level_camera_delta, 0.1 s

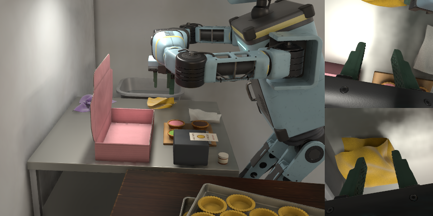R 56 498 1577, 0 100 0, -2 0 -100, 40. L 11 437 1459, 1 97 26, 100 0 -3, 41. Base. Camera 580, 1 35 94, 100 -3 0

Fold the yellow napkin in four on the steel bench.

R500507499500496500500 L500500500500500500500
